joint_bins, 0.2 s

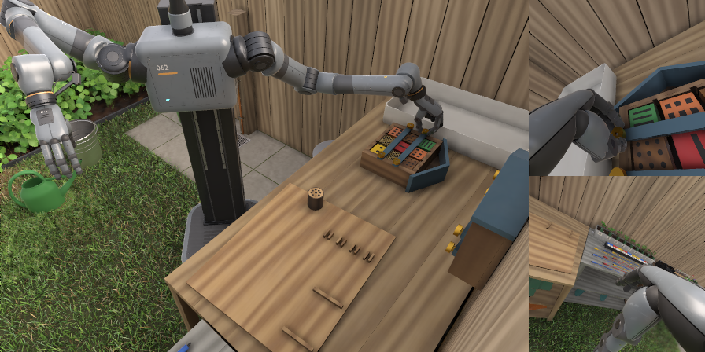R joints 51 126 -34 143 109 -46 28, 449 -261 354, 0 1 -100, 94 34 1, 96, tips 17 -13 122, 29 106 123, 6 107 125, -18 107 121. L joints -33 35 62 90 39 -66 13, 99 814 98, 0 -1 -100, -38 -93 0, 16, tips 15 -31 123, 25 -62 125, 6 -65 125, -13 -42 57. Torso joints 663. Base. Camera 1197 231 946, -73 -1 -68, 4 100 -5

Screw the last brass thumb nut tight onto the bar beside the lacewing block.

128 128 128 128 128 128 128 255 128 128 128 128 128 128 128 128 128 128 128 128 117 145 136 104 200 126 30 2 128 128 128 128 128 128 128 128 128 128 128 128 128 128 128 128
